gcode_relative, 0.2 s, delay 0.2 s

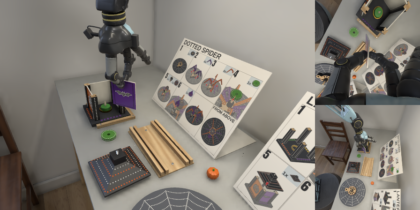R 735 121 200, 13 4 -99, 96 25 13, 0, tips 0 -11 176, 30 125 157, 0 11 176, -30 124 157. Base. Camera 316 -330 479, 69 51 -52, 61 -79 3

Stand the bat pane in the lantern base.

G91 G1 X4.7 Y28.0 Z20.8 A-0.3 B0.7 C15.6 S0.0
